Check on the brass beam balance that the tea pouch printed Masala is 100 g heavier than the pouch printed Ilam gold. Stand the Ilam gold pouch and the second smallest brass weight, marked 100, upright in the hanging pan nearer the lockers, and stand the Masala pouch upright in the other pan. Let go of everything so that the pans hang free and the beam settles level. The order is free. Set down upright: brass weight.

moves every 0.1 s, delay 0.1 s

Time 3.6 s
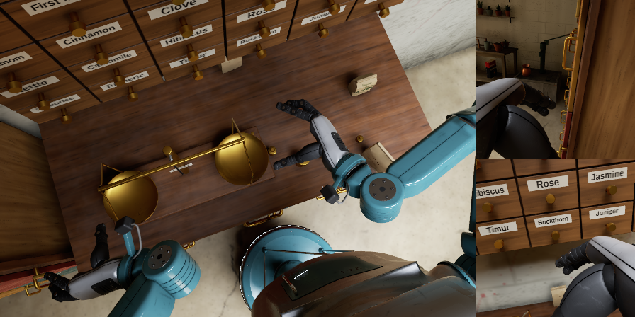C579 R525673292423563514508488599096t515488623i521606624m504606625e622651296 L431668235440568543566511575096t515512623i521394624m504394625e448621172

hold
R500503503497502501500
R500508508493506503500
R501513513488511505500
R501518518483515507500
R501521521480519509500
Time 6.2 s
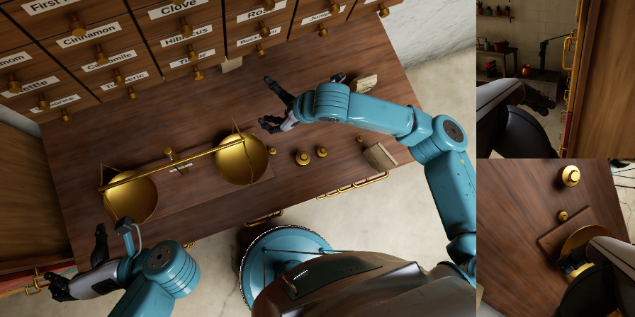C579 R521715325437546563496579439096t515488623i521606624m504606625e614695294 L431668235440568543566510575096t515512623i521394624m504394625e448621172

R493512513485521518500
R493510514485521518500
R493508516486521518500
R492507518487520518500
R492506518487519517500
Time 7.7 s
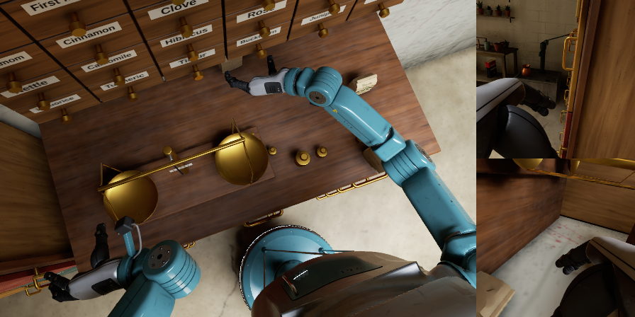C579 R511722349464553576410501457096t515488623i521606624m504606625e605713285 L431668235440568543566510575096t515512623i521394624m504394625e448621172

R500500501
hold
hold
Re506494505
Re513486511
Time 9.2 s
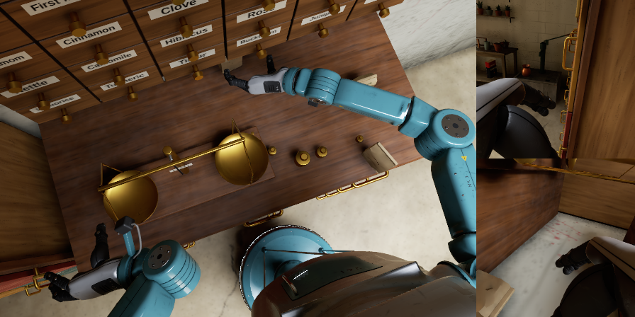C579 R511722350464553577409500458096t515488623i521606624m504606625e615690296 L431668235440568543566511575096t515512623i521394624m504394625e448621172

Re499477504
hold
hold
hold
hold
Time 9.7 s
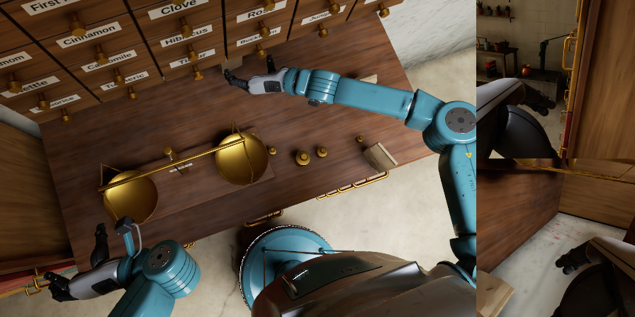C579 R511723350464553577409500458096t515488623i521606624m504606625e614681298 L431668235440568543566511575096t515512623i521394624m504394625e448621172

R500502500e501511499 L500499500
R500506500e502526497
R500510500e502536496 Le501507497
R500512501e500538496 Le502511495
R500515501e499539497 Le502514495
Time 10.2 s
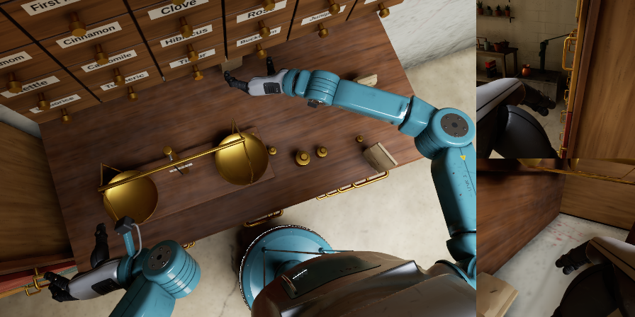C579 R511725350464553577409500458096t515488623i521606624m504606625e615690297 L431668235440568543566510575096t515512623i521394624m504394625e449623171

R500518501e499540497 L500499499e502516494
R500519500e498541497 Le503517495
R500520500e497541497 L500499500e503518495
R500521500e497540497 Le503518496
R500520500e496538497 Le504517496
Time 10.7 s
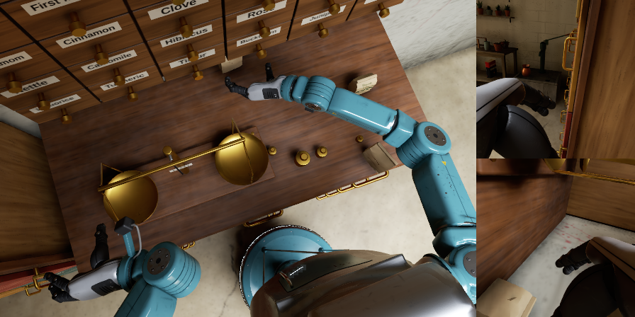C579 R511736350464553577409500458096t515488623i521606624m504606625e614711295 L431668234441568543566510574096t515512623i521394624m504394625e450631168

R500519500e496537497 L500500500e506515496
R500518500e495535497 Le507514497
R500516500e494532497 L500500500e506513497
R500513500e494527496 Le505510498
R501500501 Le497501504
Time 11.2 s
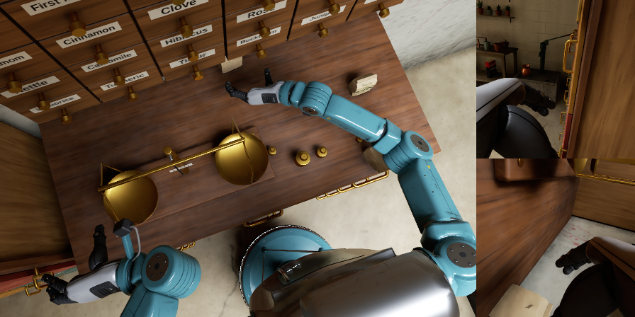C579 R511743350464553577409500458096t515488623i521606624m504606625e612728294 L432665234440567544566510575096t515512623i521394624m504394625e453638166

hold
hold
hold
hold
hold
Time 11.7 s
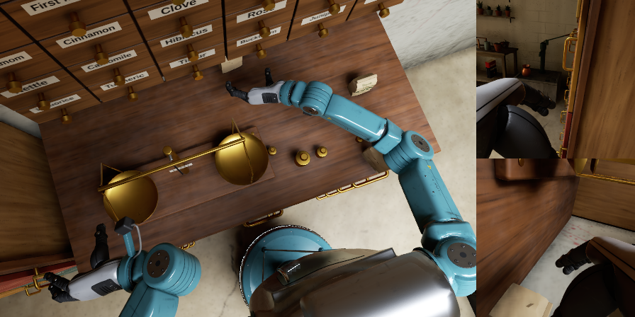C579 R512743350464553577409500458096t515488623i521606624m504606625e613728294 L432668234440568543566510575096t515512623i521394624m504394625e452639167

R499501500e505488507
Re509477512
Re509473512
Re507474511
Re505474510
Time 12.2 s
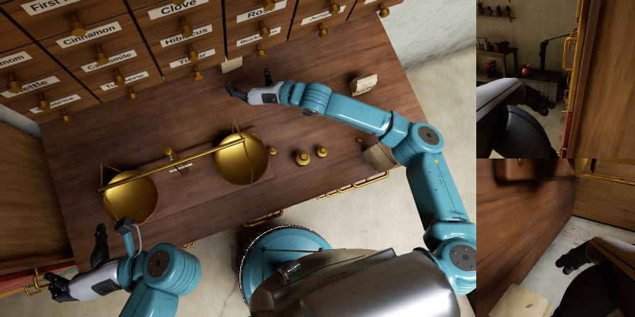C579 R511743350464553577409500458096t515488623i521606624m504606625e615720298 L431668234440568543566510575096t515512623i521394624m504394625e452639167

R500500500e503474509
Re502474507
Re500475506
Re498479505
hold
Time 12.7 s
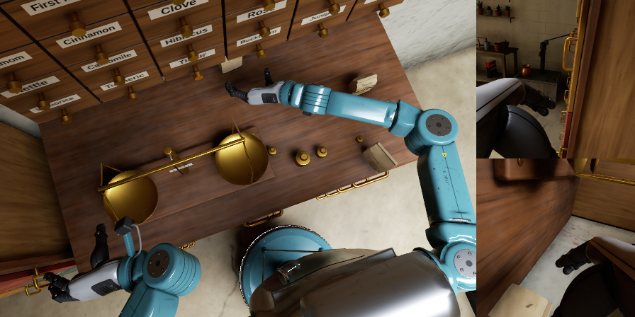C579 R511743350464553577409500458096t515488623i521606624m504606625e617707302 L431668234440568543566510575096t515512623i521394624m504394625e452639167

hold
hold
R493499509502500501500t500503501i500497501m500497500
R485500517504499502500t500504501m500499500
R481503521504499502500t500512503i500492502m500496500
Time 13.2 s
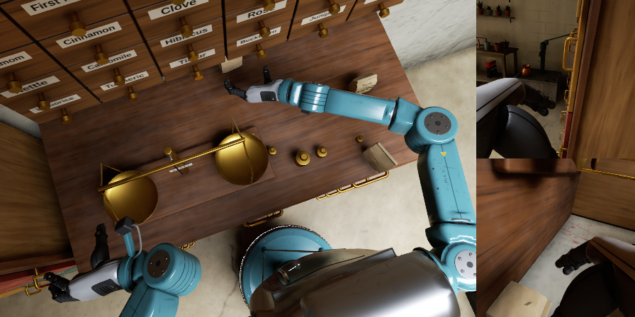C579 R509743353464551578409500458096t515489623i521604625m504605625e615704303 L432668234440568543566510575096t515512623i521394624m504394625e452639167

R483505521504499501500t500502501i500498501m500498500
R487505518t500499500i500501500m500498500
R491503516502501501500i500503499
R493504514
R494507512t500499500
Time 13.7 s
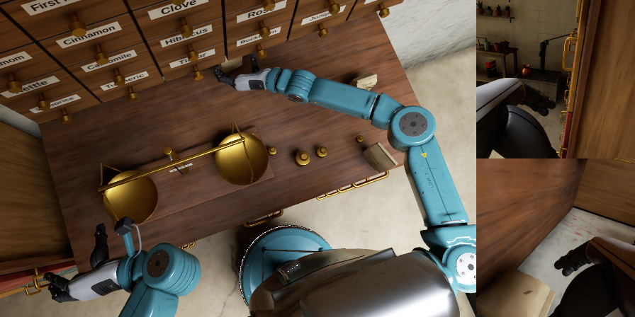C579 R502745363463546580409500458095t515492624i521601626m504603625e602699302 L431668234440568543566510575096t515512623i521394624m504394625e452639167

R493510514501499500500
R492512516
R493515514
R495513511i500504499
R496511508
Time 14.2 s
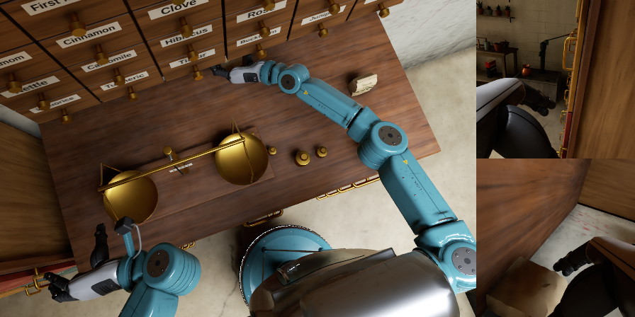C579 R498751370462546580410500457094t515491624i521598626m504603625e590713296 L431668235440568543566510575096t515512623i521394624m504394625e452639167

R497510505
R498508502
hold
hold
hold
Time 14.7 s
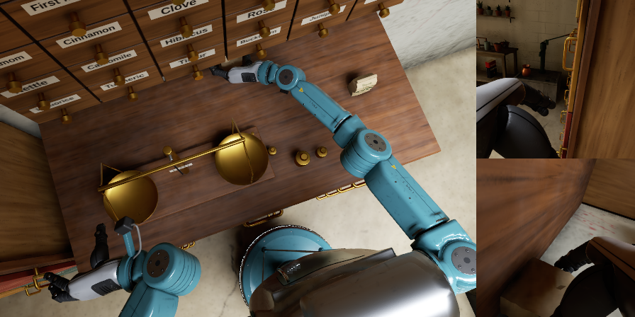C579 R497754371462546580410500457096t515491624i521602625m504603625e580714291 L431668235440568543566510575096t515512623i521394624m504394625e452639167

hold
hold
R500499501
hold
hold
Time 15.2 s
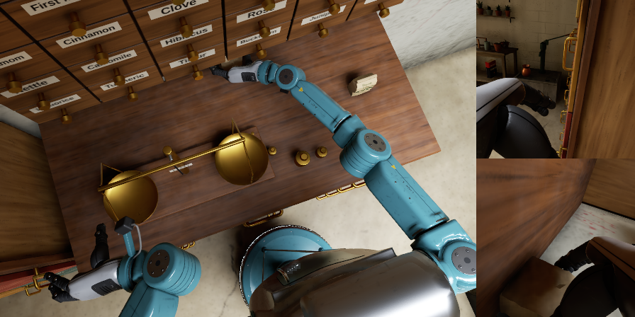C579 R497754372462546580410501457096t515491624i521602625m504603625e580713291 L431668235440568543566510575096t515512623i521394624m504394625e452639167

hold
Rt500502500m500498500
Rt500505500i500497500m500495500
Rt500505500m500495500
Rt500505500i500496500m500495500
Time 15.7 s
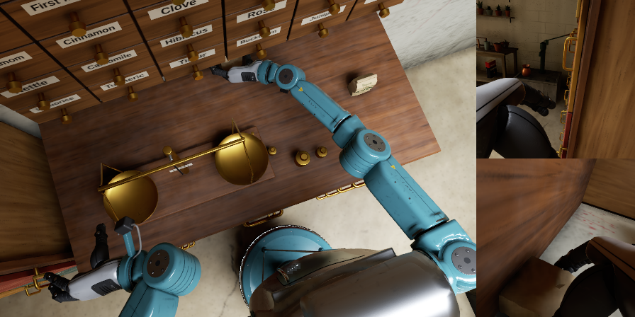C579 R497754372462546580410501457090t515495624i521600626m504600625e580713291 L431668235440568543566510575096t515512623i521394624m504394625e452639167

Rt500505500i500496500m500495500
Rt500505500i500496500m500495500
Rt500505500i500496500m500495500
Rt500505500i500497500m500495500
Rt500505500i500496500m500495500
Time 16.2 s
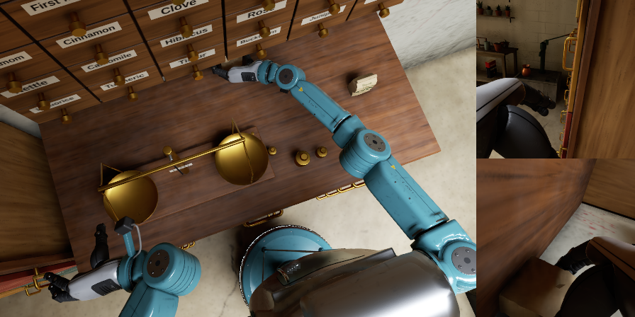C579 R497754372462546580410501457076t515502624i521594626m504592625e580713291 L431668235440568543566510575096t515512623i521394624m504394625e452639167

Rt500505500i500496500m500495500
Rt500505500m500495500
Rt500505500i500497500m500495500
Rt500499500i500496500m500499500
hold
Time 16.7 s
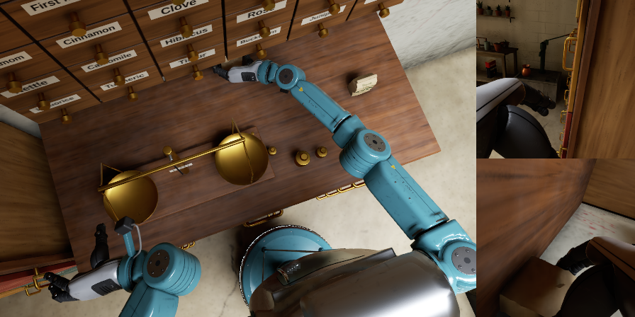C579 R497754372462546580410501457065t515507624i521589626m504586625e580713291 L431668235440568543566510575096t515512623i521394624m504394625e452639167

Ri500496500m500501500
Ri500496500
Rt500501500i500501500m499500500
Rt500505500i500499500m500498500
Rt500510500i500497500m500497500
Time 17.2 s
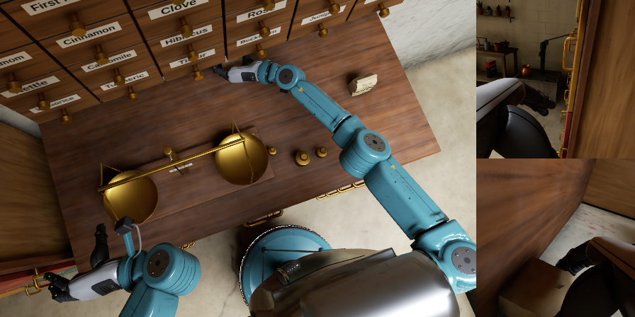C579 R497754372462546580410501457066t515505624i521586626m504587625e580713291 L431668235440568543566510575096t515512623i521394624m504394625e452639167

Rt500512500i500494500m500496500
Ri500494500
Rt500510500i500492500m500495500
Rm500495499
Rt500510499m500495499
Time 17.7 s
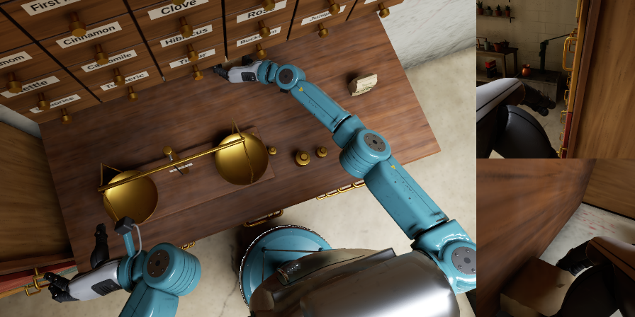C579 R497754372462546580410501457060t515510625i521585626m504585626e580713291 L431668235440568543566510575096t515512623i521394624m504394625e452639167

hold
R500499500
R501494499
R501487498
R502483496
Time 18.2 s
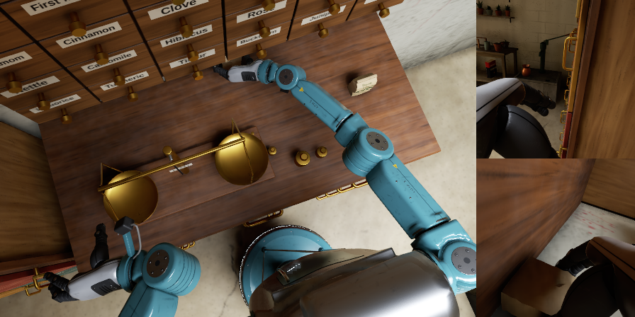C579 R498753372462546580410501457057t515511624i521583626m504584625e582713292 L431668235440568543566510575096t515512623i521394624m504394625e452639167

R503480494t500510499i500492499m500494499
R504481491
R505482489
R506483488
R506484487e521472510
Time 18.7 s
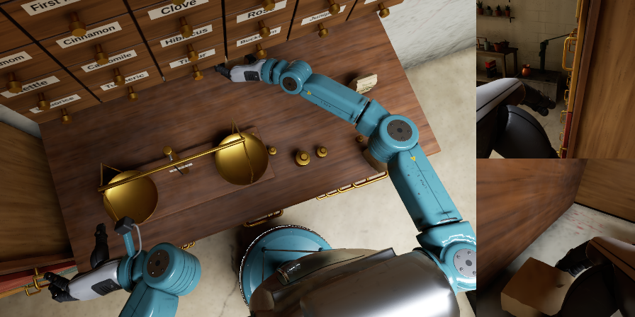C579 R499743367462545581410501457056t515511624i521582625m504582625e595708299 L431668235440568543566510575096t515512623i521394624m504394625e452639167

R506487486
R506490487
R504494491m500497500
R502498496
hold
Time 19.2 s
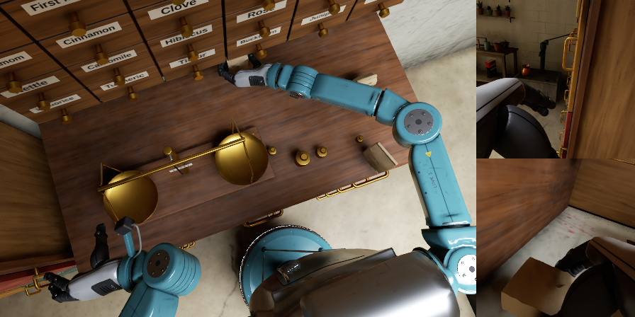C579 R502738362462545580410501457055t515511624i521582625m504582625e602694302 L431668234440568543566510575096t515512623i521394624m504394625e452639167

hold
hold
hold
hold
R500500499
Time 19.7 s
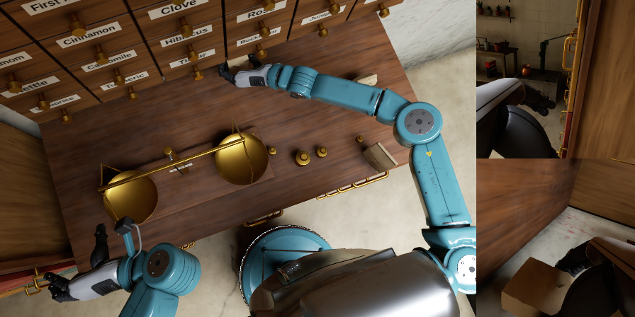C579 R502738362462546580410501457055t515511624i521582625m504582625e602693302 L431668235440568543566510575096t515512623i521394624m504394625e452639167

hold
hold
hold
R503492500500498500500
R507485501500495500500
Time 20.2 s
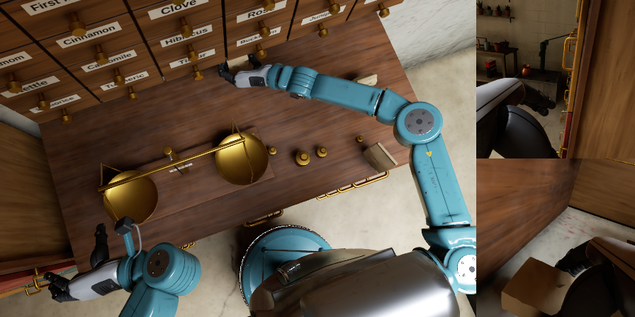C579 R502738361462546580410501456055t515511624i521582625m504582625e602693302 L431668235440568543566510575096t515512623i521394624m504394625e452639167

R516485501500490500500
R525489501500485500500
R531492499500482500500
R536494495500481500500
R541498487501481501500
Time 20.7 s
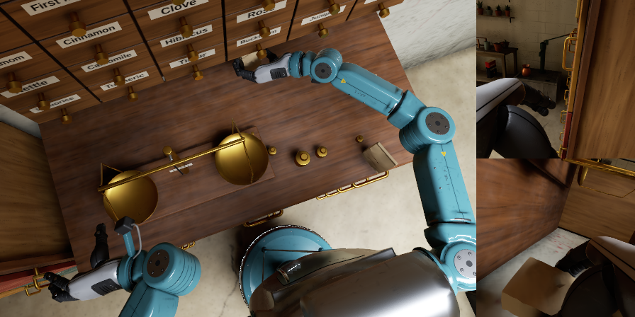C579 R513731361444547569423500437055t515511624i521582625m504582625e614705302 L431668235440568543566510575096t515512623i521394624m504394625e452639167

R544503479501483501500
R543509472500486500500
R540513467500488500500
R538517464500490500500
R536520463500492500500
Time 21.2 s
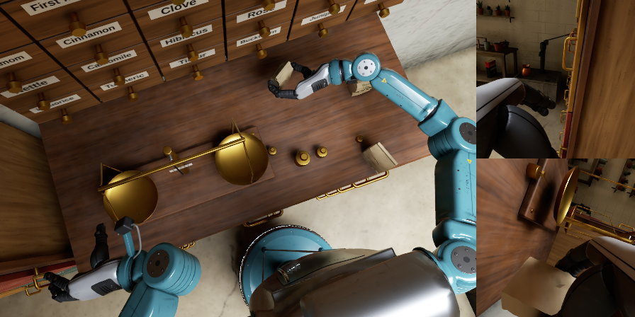C579 R535734347427545552442500419055t515511624i521582625m504582625e634712299 L431668235440568543566510575096t515512623i521394624m504394625e452639167

R531521466500494499500
R525522471500495499500
R518524479499496499500
R511525487499497500500
R505524493
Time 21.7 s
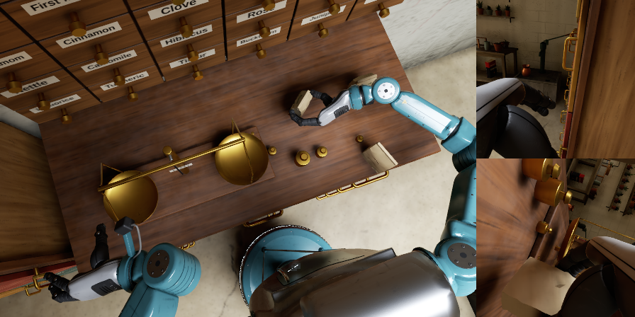C579 R549746332423545545450500414055t515511624i521582625m504582625e651717290 L431668234440568543566510575096t515512623i521394624m504394625e452639167

R502521498
R500515500
R500510500
hold
hold
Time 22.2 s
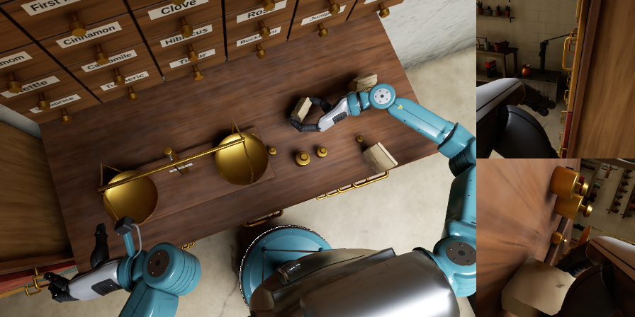C579 R549754331422545544451500413055t515511624i521582625m504582625e652721288 L431668235440568543566510575096t515512623i521394624m504394625e452639167

Rt501510500
hold
R500500500t501508500i500496500m500497500
Rt500503500i500499500m500499500
Rt500499500i500501500m500501500
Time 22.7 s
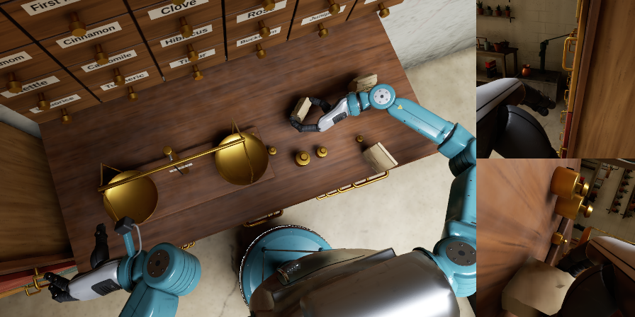C579 R549754331423545544451500413056t515511624i521582625m504582625e651721288 L431668235440568543566510575096t515512623i521394624m504394625e452639167

Rt500499500i500501500m500501500
Rt500498500i500502500m500502500
Rt500498500i500502500m500502500
Rt500495500i500505500m500506500
Rt500488500i500510500m500511500
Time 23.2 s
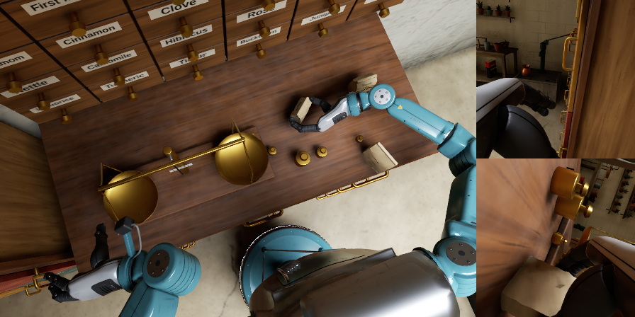C579 R549754331423545544451500413062t515508624i521585625m504585625e651721288 L431668235440568543566510575096t515512623i521394624m504394625e452639167

Rt500486500i500513500m500514500
Rt500490500i500510500m500510500
hold
hold
hold
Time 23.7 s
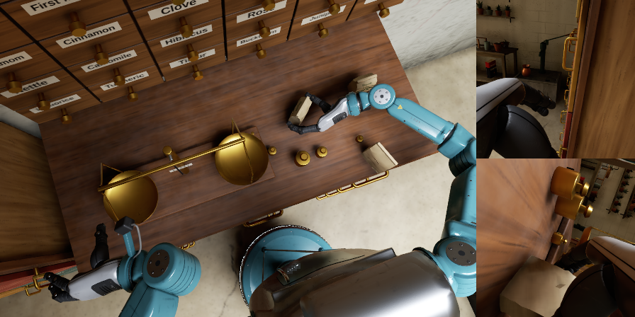C579 R549754331423545544451500413090t515494625i521599625m504599625e651721288 L431668235440568543566510575096t515512623i521394624m504394625e452639167

hold
R500499500 L500498500
R500494500e499496498 L500494499e505490497
R500487500e498490497 L501488499e509481495
R500481499e497484496 L501481498e510475495
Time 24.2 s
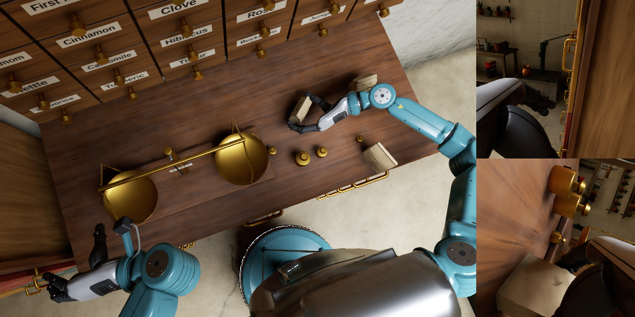C579 R549752331423545544451500413090t515494625i521599625m504599625e651720288 L431666234440568543566511575096t515512623i521394624m504394625e453637166

R500477499e498481496 L501477499e510473495
R500474500501500500500e498479497 L500474500e510472495
R500477500e498480497 L500477500e508474497
R500479500e497481497 L500479500e506475497
R500480500e497481497 L500480500e505476498
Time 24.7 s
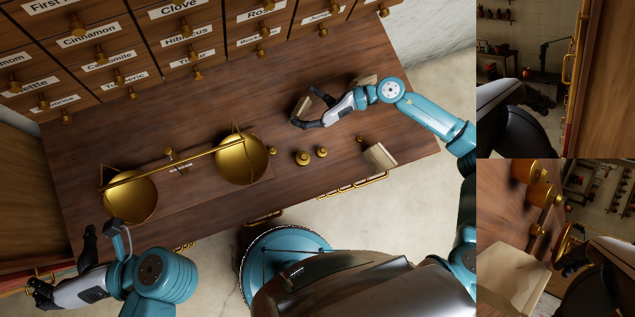C579 R549740331422545545451501413090t515494625i521599625m504599625e650710286 L432654234440568543566510575096t515512623i521394624m504394625e458623164

R500481500e497480497 L500481500e504476498
R500481500e497480497 L500481500e505476498
R500480500e497480497 L500479500e505476498
R500479500e497480498 L500479500e505476499
R500481500e497480497 L500481500e504476499
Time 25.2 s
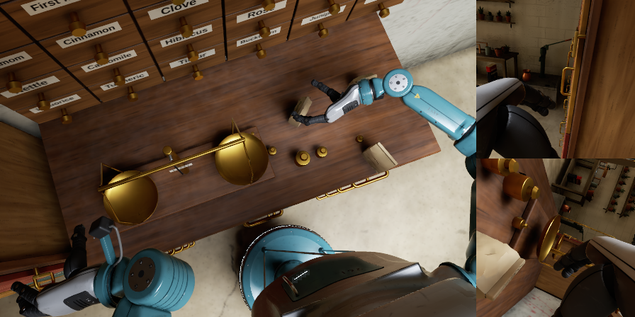C579 R549729331422545545451501413090t515494625i521599625m504599625e649700284 L432643234440568543566510575096t515512623i521394624m504394625e461610163

R500480500e497480497 L500480500e504476499
R500479500e497480498 L500479501e505475499
R500480500e497480498 L500479501e505476500
R500481500e497480498 L500480501e504476499
R500480500499500500500e497480498 L500481501e504476500
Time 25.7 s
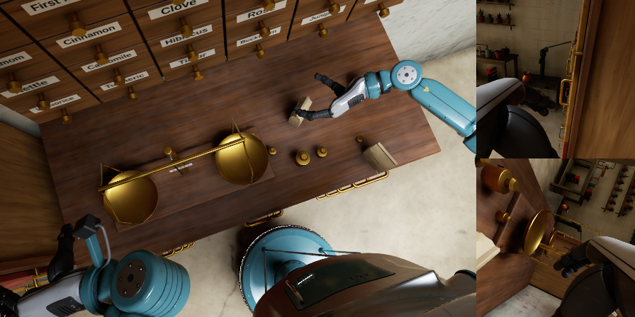C579 R549718331422545544451501413090t515494625i521599625m504599625e648689283 L432632234440568543566510575096t515512623i521394624m504394625e464597163

R500483501e496481498 L500483500e504476500
R500489501e496485497 L500488500e503479501
R500495500 L499494501e503487501
hold
hold
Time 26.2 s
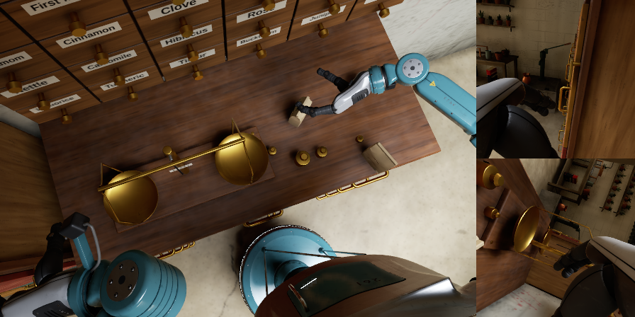C579 R549712331422545544451500413090t515494625i521599625m504599625e646681282 L431626234440568543566510575096t515512623i521394624m504394625e465586164

hold
hold
hold
Re501494502
Re503487505
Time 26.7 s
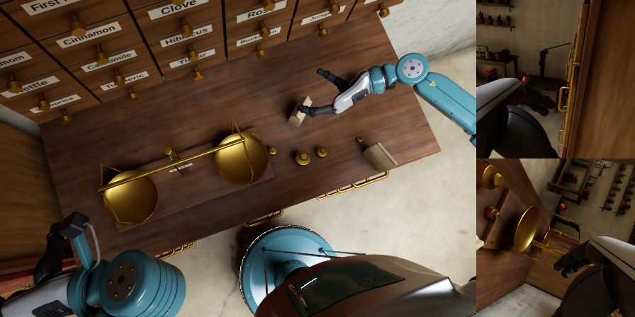C579 R549712331422545544451500413090t515494625i521599625m504599625e646681282 L431626235440568543566510575096t515512623i521394624m504394625e466586164

Re504483507
Re503482507
R500499500e502481506
Re501481506
Re500482506
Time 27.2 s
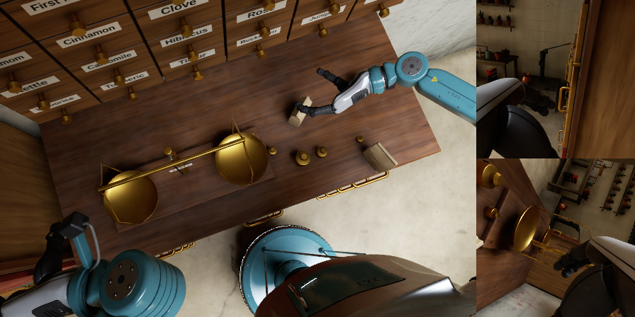C579 R549712331422545544450500413090t515494625i521599625m504600625e647673285 L431625235440568543566510575096t515512623i521394624m504394625e466586164

Re499483506 Lm500501500
R500501502498502500500t500504500i500495500m500495500 L500506498501498497500t500494501i500506501m500506500e494505501
R500502505495505502500 L498516495504494493500t500489501i500511501m500512500e487509501
R500503507490508504500t500504500i500496500m500495500 L496529491507489488500t500489501i500512501m500512500
R499504506486510506500t500503500i500496500m500495500 L496539488509484484500t500498500i500503500m500500501
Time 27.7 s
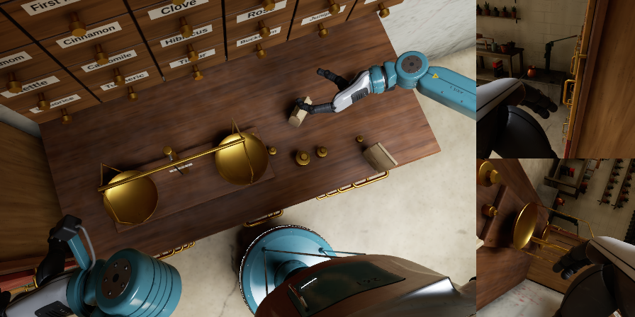C579 R549713332424546546446494416082t515498625i521594626m504595625e647667287 L431630233443570543562503579086t515504624i521403626m504402625e463588164

R499505501482511508500t500504500i500497500 L498547485510480481500t500489501i500506501m500502500
R499504493480511509500 L501550483511477479500t500497500i500502500m500503500
R500502484479510510500i500499500 L505551482512475478500t500496500i500503500m500503500
R501500475479509511500t500506500i500496500m500497500 L508551481513473479500t500500499i500501499m500504499
R507497469479509511500t500499500i500499500m500499500 L513550483512472479500t500490500i500505500m500503500
